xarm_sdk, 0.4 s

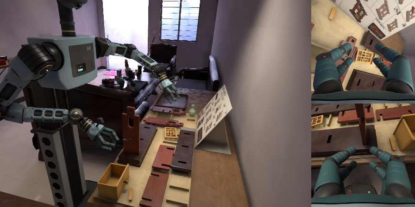R 310 -125 80, 82 5 -57, -1 -99 -10, 27, tips 19 -22 131, 19 22 131, -19 22 131, -19 -23 131. L 541 284 191, 58 -29 -76, 37 -73 57, 49, tips 19 33 131, 19 -33 131, -19 -32 131, -19 32 131. Base. Camera 684 -833 628, -21 90 -39, 97 24 3
right.set_servo_cartesian([309.6, -125.2, 79.8, -170.0, -54.3, -8.6])
right.set_gripper_position(209)
right.move_thumb(18.6, -21.9, 131.2)
right.move_index(18.6, 21.7, 131.4)
right.move_middle(-18.6, 22.2, 131.4)
right.move_ring(-18.6, -22.9, 131.4)
left.set_servo_cartesian([541.0, 284.2, 191.3, 143.1, -18.5, 40.3])
left.set_gripper_position(375)
left.move_thumb(18.6, 32.8, 131.3)
left.move_index(18.6, -32.7, 131.1)
left.move_middle(-18.6, -32.4, 131.0)
left.move_ring(-18.6, 32.2, 130.9)
base.move(0.0, 0.0, 0.0)

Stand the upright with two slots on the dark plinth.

right.set_servo_cartesian([309.7, -125.2, 79.7, -169.9, -54.3, -8.7])
right.set_gripper_position(208)
right.move_thumb(18.6, -22.0, 131.1)
right.move_index(18.6, 21.8, 131.3)
right.move_middle(-18.6, 22.6, 131.3)
right.move_ring(-18.6, -22.6, 131.3)
left.set_servo_cartesian([575.4, 384.9, 136.1, 160.8, -38.0, 20.1])
left.set_gripper_position(371)
left.move_thumb(18.6, 32.5, 131.3)
left.move_index(18.6, -32.2, 131.0)
left.move_middle(-18.6, -32.8, 131.1)
left.move_ring(-18.6, 31.9, 131.0)
